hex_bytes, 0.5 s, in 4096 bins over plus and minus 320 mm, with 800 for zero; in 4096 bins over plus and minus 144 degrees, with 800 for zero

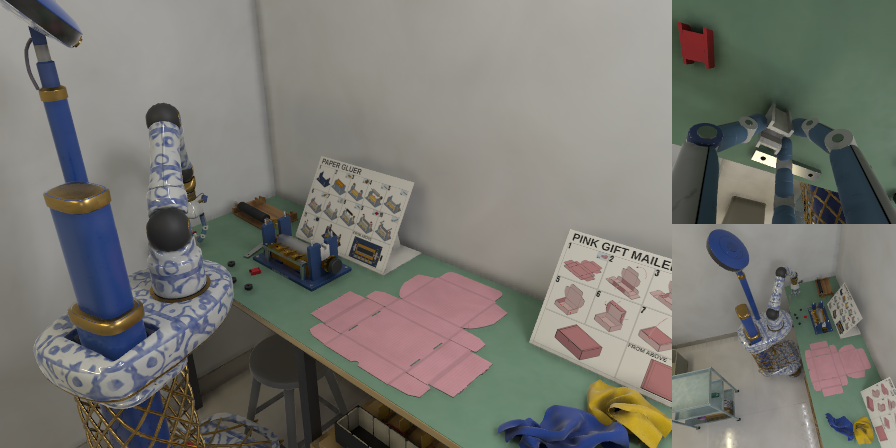R -545 878 1799, 0 100 0, 60 0 -80, 23, tips 0 -28 147, 13 8 148, -12 8 149. Base. Camera 915, -2 43 90, 100 6 0

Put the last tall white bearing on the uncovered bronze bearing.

8F794C6C98017FB7E9F27800800800800800800800800800800800800
